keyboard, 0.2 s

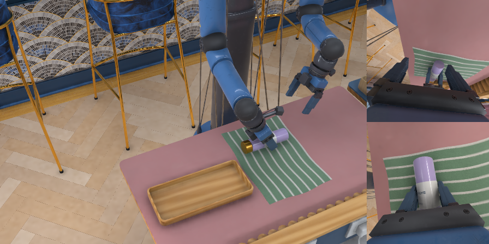R 291 1182 1104, 45 87 20, 40 0 -92, 50. L 402 1096 1213, -39 91 -17, 40 0 -92, 94. Base. Camera 1201, -1 70 71, 100 1 0

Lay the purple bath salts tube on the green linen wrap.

R> f1 z14
